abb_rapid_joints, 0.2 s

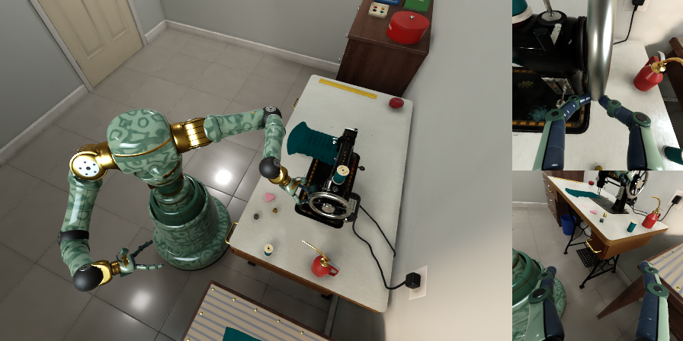R joints 39 36 -18 111 109 -83 22, 371 -64 863, -13 92 -36, 93 24 27, 83, tips 0 -50 96, 0 49 97. L joints -34 84 51 125 -141 84 -16, 395 435 909, 57 57 -59, 70 -71 0, 6, tips 0 6 93, 0 -11 96. Torso joints 226. Camera 680 128 1650, -51 22 -83, 37 93 2
T_ROB_R: MoveAbsJ [39.1,35.8,-17.8,110.6,108.7,-83.4,21.7], vmax, fine, tool0;
T_ROB_R: g_MoveTo 83.2;
T_ROB_R: Set_thumb [0.0,-49.5,96.4];
T_ROB_R: Set_index [0.0,49.0,96.9];
T_ROB_L: MoveAbsJ [-33.6,84.0,51.4,124.9,-140.7,83.8,-16.0], vmax, fine, tool0;
T_ROB_L: g_MoveTo 6.0;
T_ROB_L: Set_thumb [0.0,6.0,93.2];
T_ROB_L: Set_index [0.0,-10.9,96.4];
Set_torso [225.6];

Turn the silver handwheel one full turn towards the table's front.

T_ROB_L: MoveAbsJ [-34.6,84.3,50.0,123.9,-142.4,81.7,-14.8], vmax, fine, tool0;
T_ROB_L: g_MoveTo 14.5;
T_ROB_L: Set_thumb [0.0,18.0,96.2];
T_ROB_L: Set_index [0.0,-17.9,96.4];
